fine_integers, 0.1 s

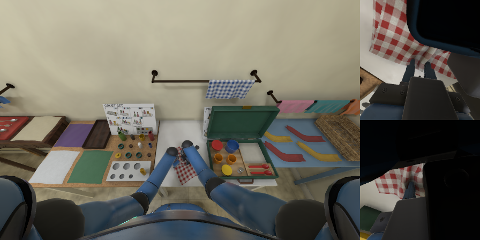R 490 -51 15, -8 -2 -100, 77 63 -8, 29. L 455 52 26, 1 1 -100, -77 -64 -1, 27. Base. Head 0 50. Camera 147 2 961, 62 0 -78, 0 -100 0
48963,-5124,1512,-13246,-27762,869,2909,45549,5204,2588,-28342,13354,-43,2733,0,0,0,17,8736

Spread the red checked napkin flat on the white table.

51967,-4058,3053,-13455,-28117,228,2814,45781,5152,2576,-28341,13358,4,2732,2,1,0,-6,8737
